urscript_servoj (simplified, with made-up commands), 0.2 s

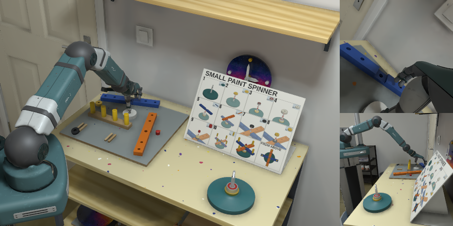R joints -54 62 76 -6 0, 475 596 59, 10 14 -99, 58 80 17, 68, tips 15 6 125, 21 88 125, 4 88 125. Torso joints 741. Camera 171 -995 1135, 23 78 -57, 96 -27 2
servoj([-0.9414, 1.0906, 1.3348, -0.0989, 0.0031])
rq_move(76)
set_thumb([0.015, 0.006, 0.125])
set_index([0.021, 0.088, 0.125])
set_middle([0.004, 0.088, 0.125])
set_torso([0.741])

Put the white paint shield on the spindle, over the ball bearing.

servoj([-0.9421, 1.0825, 1.3422, -0.0921, 0.0029])
